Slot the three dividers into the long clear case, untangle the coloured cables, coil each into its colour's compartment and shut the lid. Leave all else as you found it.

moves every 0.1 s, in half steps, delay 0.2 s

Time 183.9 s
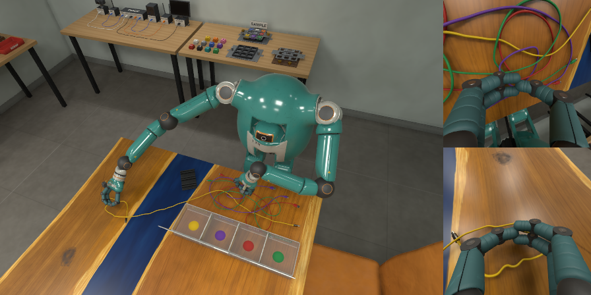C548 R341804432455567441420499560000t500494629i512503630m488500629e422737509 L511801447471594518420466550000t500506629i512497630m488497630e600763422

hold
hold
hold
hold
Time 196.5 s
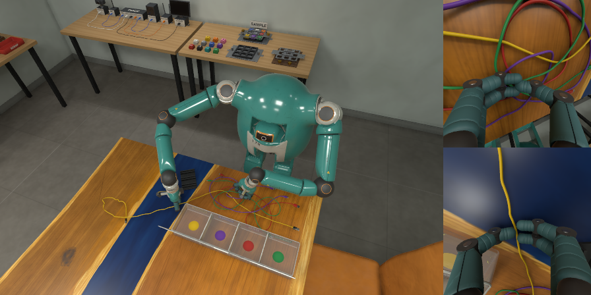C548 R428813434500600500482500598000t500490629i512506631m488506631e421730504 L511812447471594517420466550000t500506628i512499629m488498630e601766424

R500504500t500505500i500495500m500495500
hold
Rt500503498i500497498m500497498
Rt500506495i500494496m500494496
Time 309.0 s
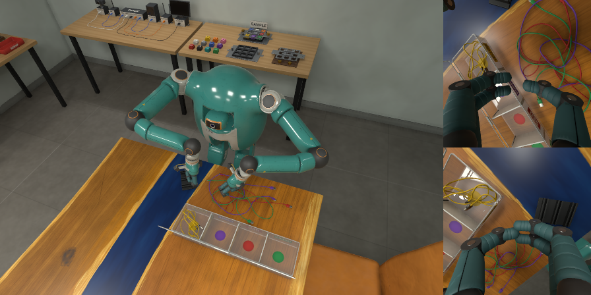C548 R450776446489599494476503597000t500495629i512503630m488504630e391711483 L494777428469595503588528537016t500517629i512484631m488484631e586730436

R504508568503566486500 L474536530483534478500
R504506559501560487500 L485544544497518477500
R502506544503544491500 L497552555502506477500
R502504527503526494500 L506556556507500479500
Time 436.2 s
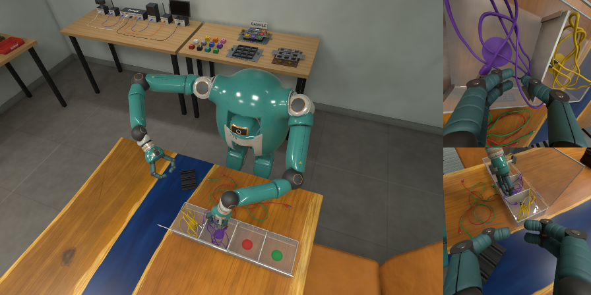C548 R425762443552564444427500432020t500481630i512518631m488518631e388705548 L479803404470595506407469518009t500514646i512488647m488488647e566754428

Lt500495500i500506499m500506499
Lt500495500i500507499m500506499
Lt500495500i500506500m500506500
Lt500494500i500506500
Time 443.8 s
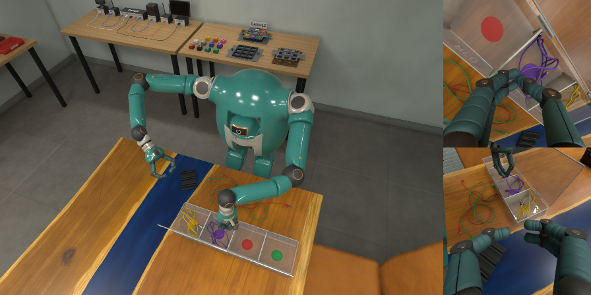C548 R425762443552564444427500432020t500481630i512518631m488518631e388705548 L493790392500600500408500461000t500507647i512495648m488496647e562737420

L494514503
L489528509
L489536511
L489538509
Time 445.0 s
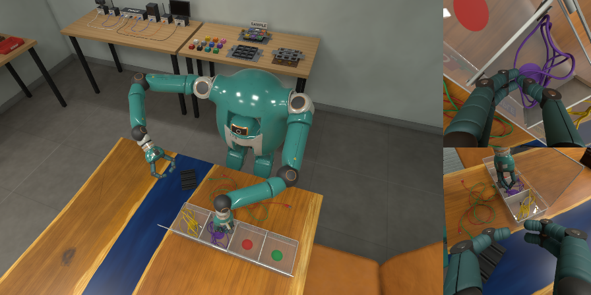C548 R425761443552564444427500432020t500481630i512518631m488518631e388705548 L489804395500600500408500461000t500507647i512495648m488497646e557743424

hold
hold
hold
hold
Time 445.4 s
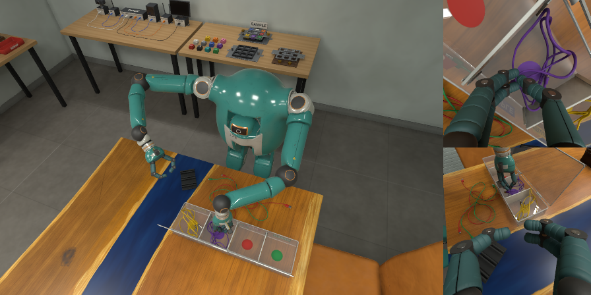C548 R425762443552564444427500432020t500481630i512518631m488518631e388706548 L488805395499600501408500461000t500507647i512495648m488499644e557743424

L499502499500500500500
hold
hold
hold
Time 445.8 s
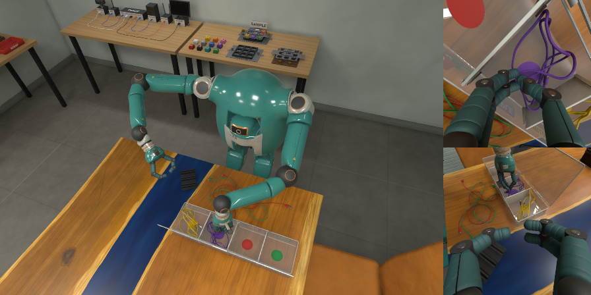C548 R425762443552564444427500432020t500481630i512518631m488518631e388705548 L488805395499600501408500461000t500507647i512496648m488500645e557743424

hold
L500500500500500500500
hold
hold
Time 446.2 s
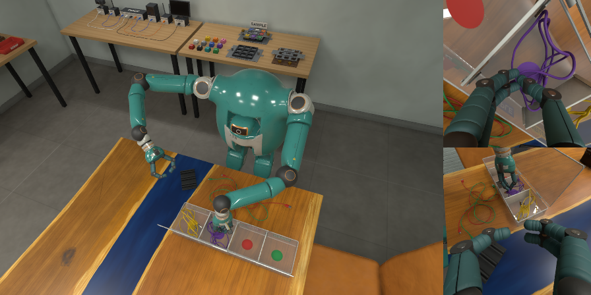C548 R425762443552564444427500432020t500481630i512518631m488518631e388705548 L488805395499600501408499461000t500507647i512496648m488500645e557743424

hold
hold
Lt500493496i500505497m500500501
Lt500503498i500495498m500491501
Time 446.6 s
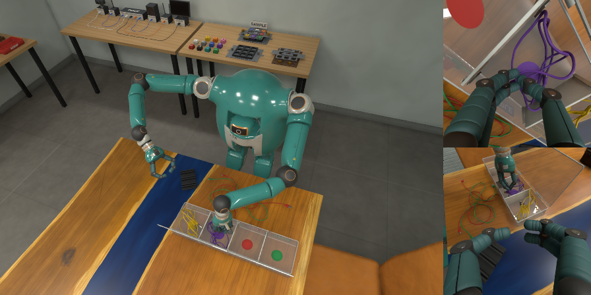C548 R425762443552564444427500432020t500481630i512518631m488518631e388705548 L488805395499600501408499461000t500507647i512496648m488500645e557743424

Lt500511499i500487499m500482502
Lt500514499i500484499m500480502
Lt500513500i500486499m500480502
Lt500506500i500490499m500483502
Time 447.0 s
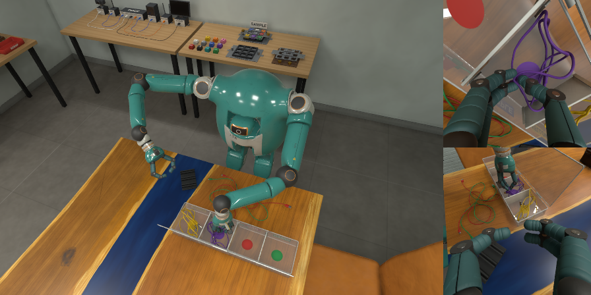C548 R425762443552564444427500432020t500481630i512518631m488518631e388705548 L488805395499600501408499461011t500516646i512485647m488490645e557743424

Li500494499m500487501
Lm500492501
Li500499500m500496501
Lt500499500i500501500m500499501
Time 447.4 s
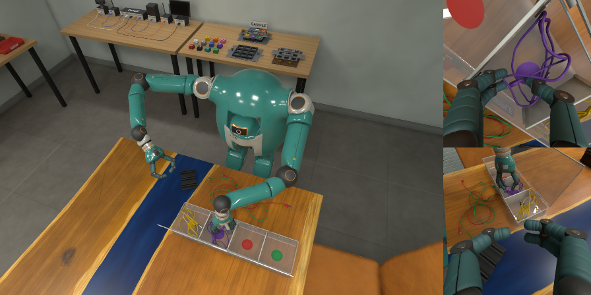C548 R425762443552564444427500432020t500481630i512518631m488518631e388705548 L488805395499600501408500461030t500522645i512475646m488474646e557743424

Li500503500m500501501
Li500501500m500500501
Lt500497499i500501500m500502499
Lt500493498i500504499m500506498
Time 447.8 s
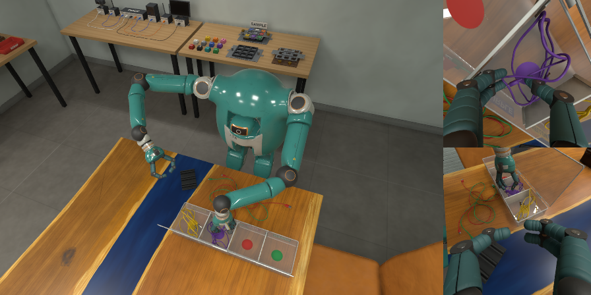C548 R425762443552564444427500432020t500481630i512518631m488518631e388705548 L488805395499600501408499461029t500521645i512476646m488474647e557743424

L503496500499500499500t500493498
L506488500i500504499
L504478499t500506502i500501501m500502501
L503466500t500507502
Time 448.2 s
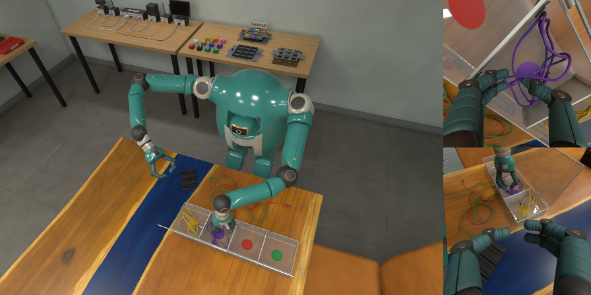C548 R425762443552564444427500432020t500481630i512518631m488518631e388705548 L488804395500600500408500461018t500514644i512480645m488479646e558743423

L500450500m500501501
L500436500i500500501
L500430503
L500428500m500501500
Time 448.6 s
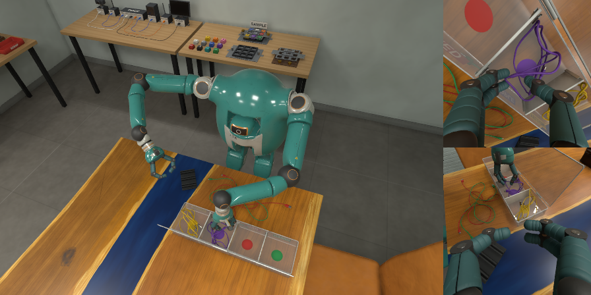C548 R425762443552564444427500432020t500481630i512518631m488518631e388705548 L489793395500600500408500461024t500521645i512480647m488480647e559738421

L500438500
L500452500i500501500
L500474500
L500490500
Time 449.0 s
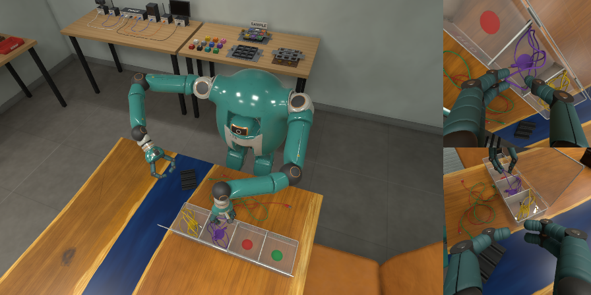C548 R425762443552564444427500432020t500481630i512518631m488518631e388705548 L489779395500600500408500461024t500521645i512480647m488480647e559732419

hold
hold
hold
Li500500499
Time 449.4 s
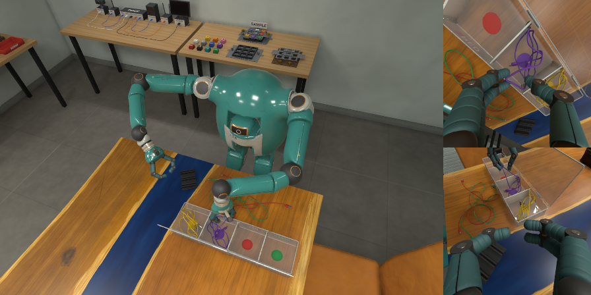C548 R425762443552564444427500432020t500481630i512518631m488518631e388705548 L489778395500600500408500461023t500521645i512480647m488481647e559731419

Lm500499500
hold
hold
hold
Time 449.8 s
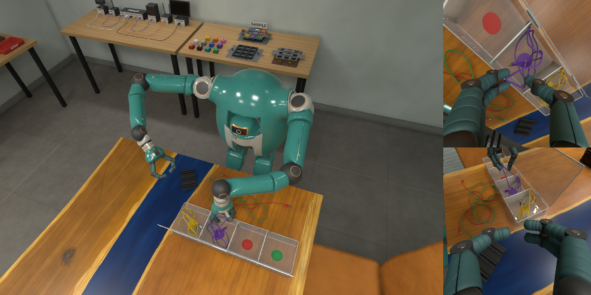C548 R425762443552564444427500432020t500481630i512518631m488518631e388705548 L489778395500600500408500461023t500521645i512480646m488480647e559731419

hold
hold
hold
hold
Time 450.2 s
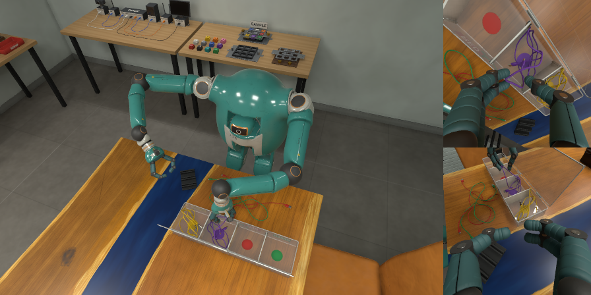C548 R425762443552564444427500432020t500481630i512518631m488518631e388705548 L489778395500600500408500461024t500521645i512480646m488480647e559731419

hold
hold
L497518497
L493538496
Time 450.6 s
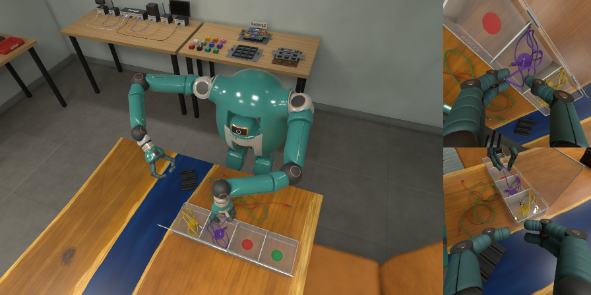C548 R425762443552564444427500432020t500481630i512518631m488518631e388705548 L489778395500600500408500461024t500521645i512480646m488480647e559731419

L490552496
L487554496i500500501
L489550495
L489548495
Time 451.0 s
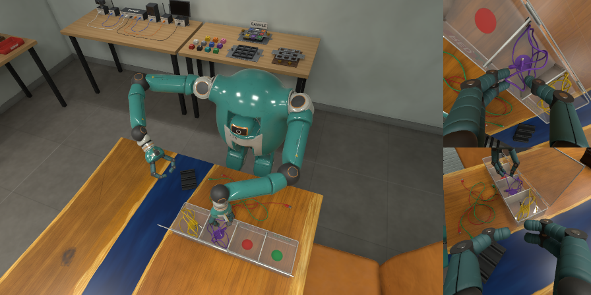C548 R425762443552564444427500432020t500481630i512518631m488518631e388705548 L486788394500600500408500461024t500521645i512480646m488480647e556735420

L489546495e480522514
L487544496
L490538496i500500499
L491528497
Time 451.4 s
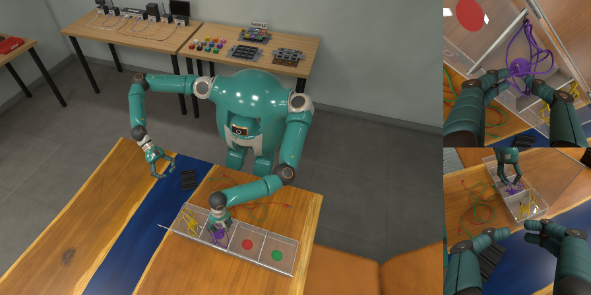C548 R425762443552564444427500432020t500481630i512518631m488518631e388705548 L484799393500600500408500461024t500521645i512480647m488480647e552739423

L494516497
hold
hold
hold
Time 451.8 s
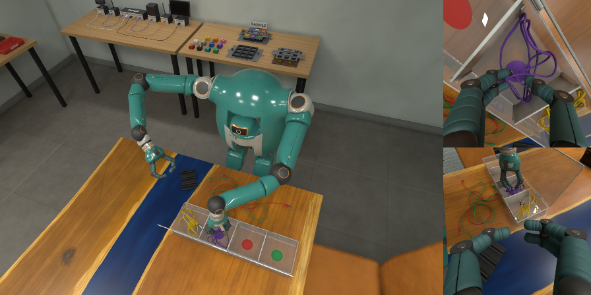C548 R425762443552564444427500432020t500481630i512518631m488518631e388705548 L483803393500600500408500461024t500521645i512480646m488480647e550740425

hold
hold
hold
Lm500497500
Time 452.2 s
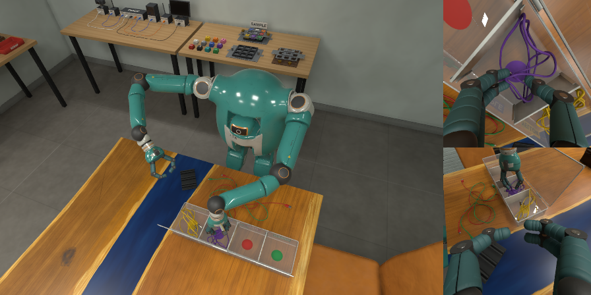C548 R425762443552564444427500432020t500481630i512518631m488518631e388705548 L483802392500600500408500461024t500521645i512480646m488480647e550740425

Lm500496500
hold
Lm500495501
Lm500495501
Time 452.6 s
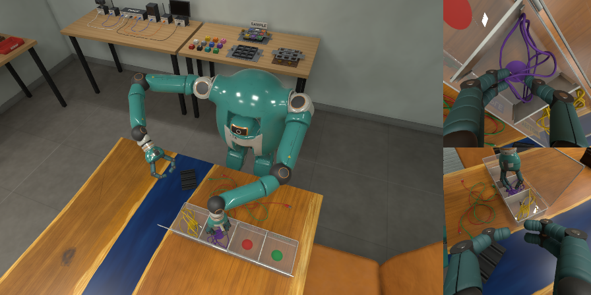C548 R425762443552564444427500432020t500481630i512518631m488518631e388705548 L483802392500600500408500461025t500521645i512479646m488477646e550740425

Lm500495501
Lm500496500
Lm500496500
hold
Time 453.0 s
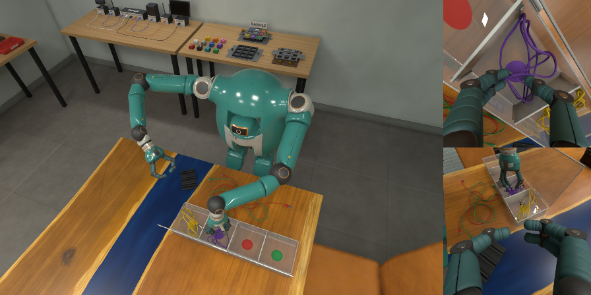C548 R425762443552564444427500432020t500481630i512518631m488518631e388705548 L483802392500600500408500461028t500521645i512480646m488472647e550740425

Lm500496500
Lm500496500
hold
Lm500496500
Lt500507500i500493500m500506499
Lt500513500i500487500m500501499
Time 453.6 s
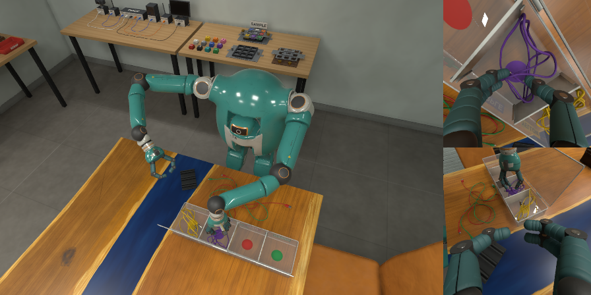C548 R425762443552564444427500432020t500481630i512518631m488518631e388705548 L483802392500600500408500461031t500521645i512480646m488466647e550740425

hold
Li500493500
hold
hold
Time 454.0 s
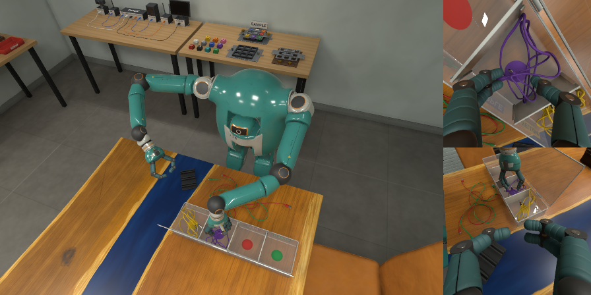C548 R425762443552564444427500432020t500481630i512518631m488518631e388705548 L483802392500600500408500461048t500533646i512468647m488468646e550740425

hold
hold
L501498501
L503492503
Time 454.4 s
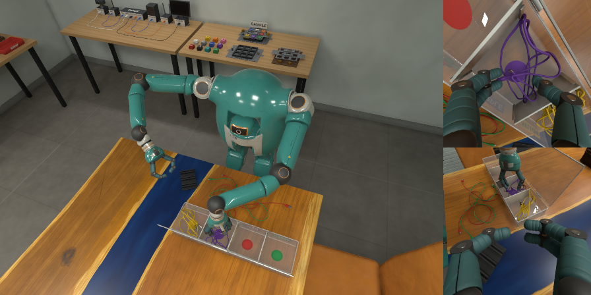C548 R425762443552564444427500432020t500481630i512518631m488518631e388705548 L483802392500600500408500461049t500534646i512467647m488467646e550740425

L506482503
L507474504
L507468504
L509464506
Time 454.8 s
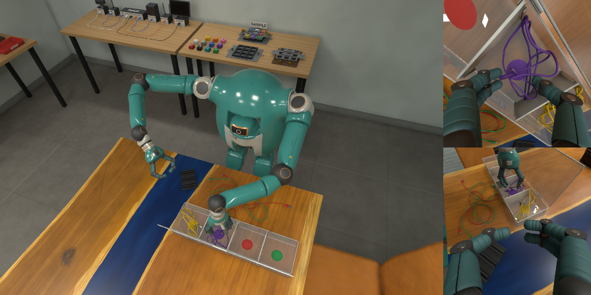C548 R425762443552564444427500432020t500481630i512518631m488518631e388705548 L484799393500600500408500461049t500534646i512467647m488467646e552739423

L509460506500502500500
L514450505500506500500
L520440505501510499500
L520446505501510499500
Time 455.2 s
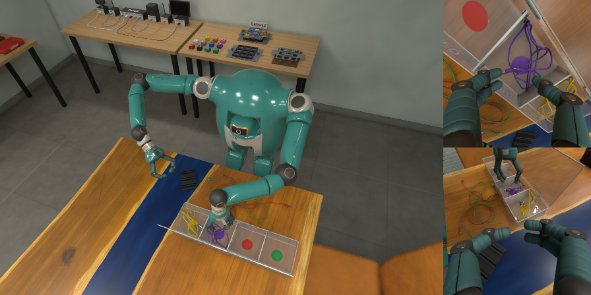C548 R425762443552564444427500432020t500481630i512518631m488518631e388705548 L486790394500600500407499463049t500534646i512467647m488467646e556736421

L514460505500510500500
L509478503
hold
hold
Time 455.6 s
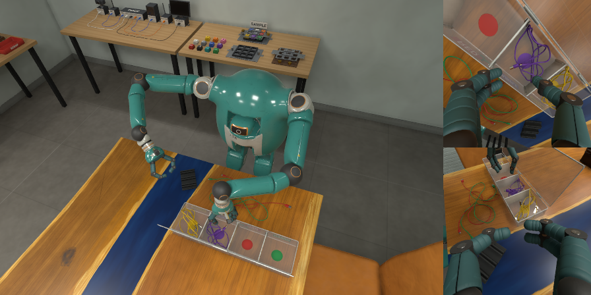C548 R425762443552564444427500432020t500481630i512518631m488518631e388705548 L489781395500600500405500469049t500534646i512467647m488467646e560732419

hold
Lt500502501i500498501m500498501
Lt500512503i500488503m500488503
Lt500525503i500475503m500473503
Lt500534500i500469500m500466500
Lt500530497i500470497m500472497
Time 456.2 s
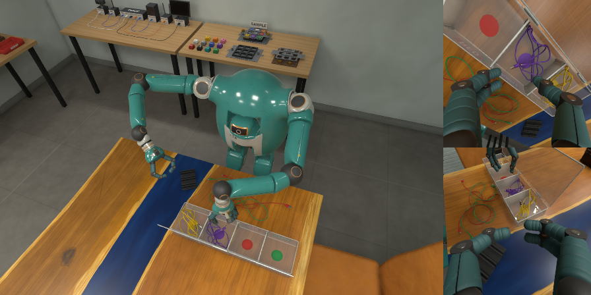C548 R425762443552564444427500432020t500481630i512518631m488518631e388705548 L489780395500600500405500469063t500541648i512460649m488460649e560732419

Lm500483497
Lm500492498
Lt500502499
hold
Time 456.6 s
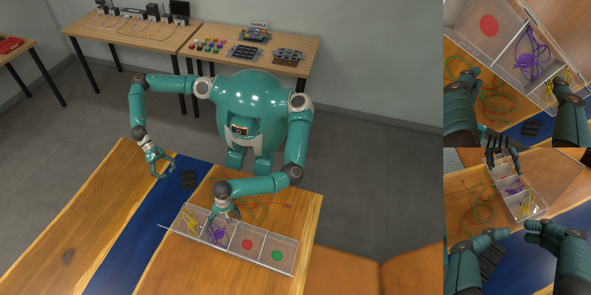C548 R425762443552564444427500432020t500481630i512518631m488518631e388705548 L489781395500600500405500469126t500574646i512427647m488428647e560732419

B500502500
B500507500
B500514500
B500521500
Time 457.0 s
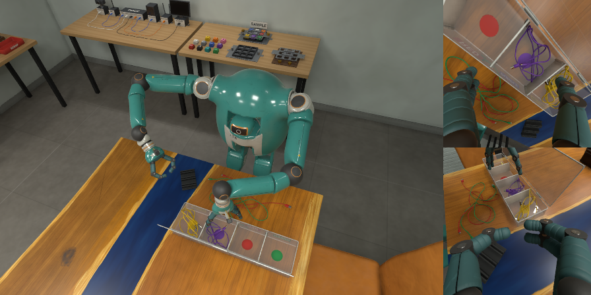C548 R425762443552564444427500432020t500481630i512518631m488518631e389705547 L490781395500600500405500469126t500575645i512426647m488426647e561732418

B500527500
B500531499
B500532499
B499531500
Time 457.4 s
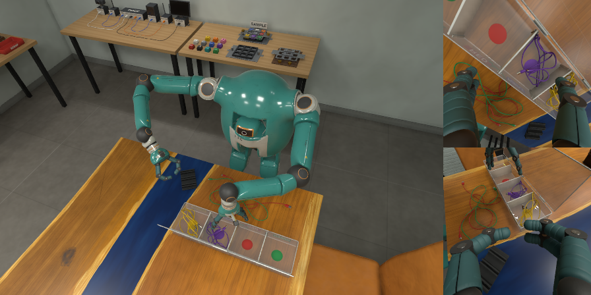C548 R434762439552564444427500432020t500481630i512518631m488518631e399705543 L499781391500600500405500469126t500575645i512426647m488426647e571732414

B499529500
B500526500
B500520500
B500513500
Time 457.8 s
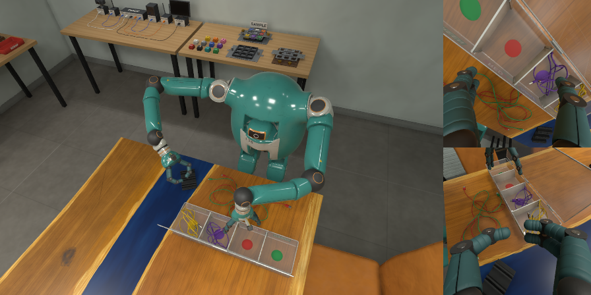C548 R447762435552564444427500432020t500481630i512518631m488518631e412705539 L512780387500600500405500469126t500575645i512426647m488426647e583732409

B500506500
hold
hold
hold
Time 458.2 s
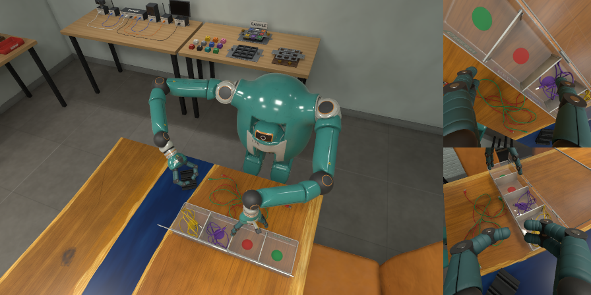C548 R452762433552564444427500432020t500481630i512518631m488518631e415705537 L516781385500600500405500469126t500575645i512426647m488426647e587732408

hold
R523508505507498510500t500502500i500498500m500498500 L521488501502492513500t500497500i500503500m500502500
R545518513516494521500t500502499i500498499m500498499 L544472504503484528500t500489500i500511500m500511500
R563522519520492531500t500500499i500499500m500499500 L571458505505478544500t500488500i500511500m500511500
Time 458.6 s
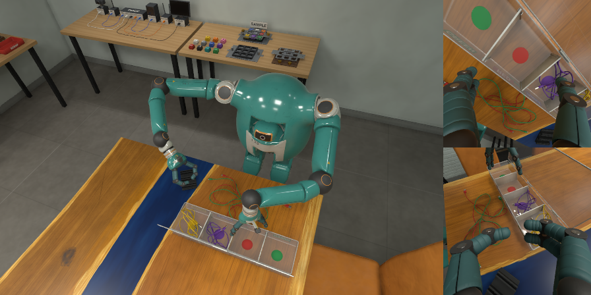C548 R452762433552565444427500432020t500481630i512518631m488518631e415705537 L516780385499600500405499469126t500575645i512426647m488426647e590733408

R571528522523492536500t500503499i500498499m500498499 L584448506506472551500t500489499i500510499m500510499
R575530523525492538500t500499500i500500501m500500501 L576450507515462548500t500492499i500503499m500503499
R572530523525494538500t500502499i500498499m500498499 L558458509526454542500t500496500i500504500m500504500
R571532522525494538500t500499500i500500501m500500501 L545466508533450538500t500502500i500503500m500504500
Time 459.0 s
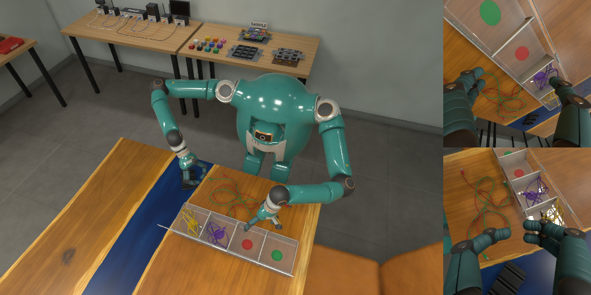C548 R466768437537583459432495427016t500483629i512516630m488516630e414705526 L531770386466594500418471450105t500561645i512439647m488439647e620741410

R571534519526494536500t500500501i500500499 L540468505534448536500t500501500e567540543
R567538517526494536500i500501500 L538466504534448536500i500501500m500499500e559542546
R561542517526494534500 L535466507536448535500t500497501i500504501m500503501
R551548516520496522500m500500499 L530468507543452530500t500498500i500501500m500501500
